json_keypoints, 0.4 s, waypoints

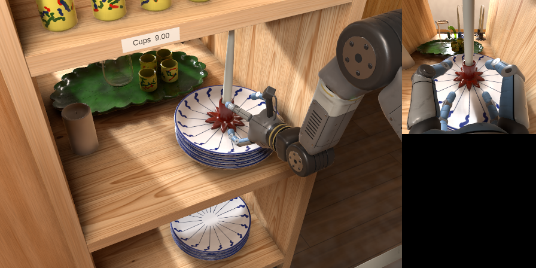R 48 -536 132, 5 -96 -29, -71 17 -68, 81, tips 0 -47 123, 46 0 123, 0 47 123, -47 0 123. Camera 446 80 745, -31 -66 -68, -91 42 0
{"arm": {"points": [41.9, -421.1, 166.9, 83.4, -544.4, 166.4, 12.0, -527.2, 97.8], "thumb": [0.0, -46.6, 123.3], "index": [46.2, 0.0, 122.8], "middle": [0.0, 47.3, 123.4], "ring": [-47.2, 0.0, 123.2]}}

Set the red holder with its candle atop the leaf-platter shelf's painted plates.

{"arm": {"points": [38.5, -367.1, 206.3, 79.9, -489.2, 188.8, 8.2, -462.8, 123.5], "thumb": [0.0, -46.8, 123.3], "index": [46.5, 0.0, 122.8], "middle": [0.0, 47.0, 123.4], "ring": [-47.2, 0.0, 123.3]}}
